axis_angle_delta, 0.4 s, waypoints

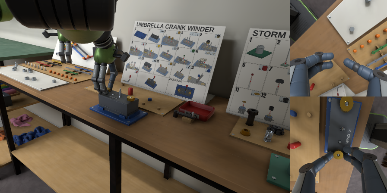R 405 50 75, -2 -1 -100, -98 -21 2, 23, tips 0 -21 145, 12 20 146, -12 20 147. L 460 327 109, -1 0 -100, 70 72 -1, 22, tips 0 20 130, 12 -19 131, -12 -19 130. Base. Camera -50 -405 302, 78 51 -37, 56 -83 5

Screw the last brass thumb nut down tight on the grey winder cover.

right position: 0.2 0.1 0.0; rotation: 0.03 -0.04 1.00 18.7; thumb: 0.0 -0.1 0.0; index: 0.0 0.0 0.0; middle: 0.0 0.0 0.0
left position: 0.0 0.0 0.0; gripper: 2.2; thumb: 0.0 0.0 0.0; index: 0.0 0.0 0.1; middle: 0.0 0.0 0.1
base: 0.0 0.0 0.0
